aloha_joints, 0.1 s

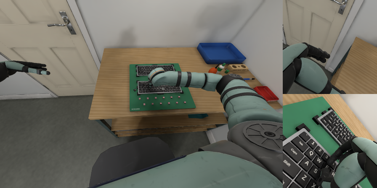R joints 53 55 -63 111 56 -92 110, 505 -195 837, 0 0 -100, 98 -19 0, 5, tips 16 26 91, 15 49 92, 5 37 54. L joints 34 94 -15 131 91 -60 134, 465 241 1102, 27 -78 -57, -79 -52 33, 81, tips 13 10 103, 18 -89 104, 3 -89 105. Torso joints 247. Camera 127 -19 1359, 51 -16 -84, -26 -97 3
[0.593, 1.645, -0.258, 2.293, 1.596, -1.040, 2.347, 1.00, 0.013, 0.010, 0.103, 0.018, -0.089, 0.104, 0.003, -0.089, 0.105, 0.933, 0.956, -1.093, 1.945, 0.976, -1.599, 1.912, 0.06, 0.016, 0.026, 0.091, 0.015, 0.049, 0.092, 0.005, 0.037, 0.054, 0.247]

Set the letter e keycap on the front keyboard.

[0.594, 1.643, -0.259, 2.292, 1.596, -1.041, 2.346, 1.00, 0.013, 0.010, 0.103, 0.018, -0.089, 0.104, 0.003, -0.089, 0.105, 0.930, 0.951, -1.096, 1.939, 0.969, -1.594, 1.909, 0.03, 0.016, 0.027, 0.091, 0.015, 0.048, 0.092, 0.005, 0.037, 0.054, 0.247]
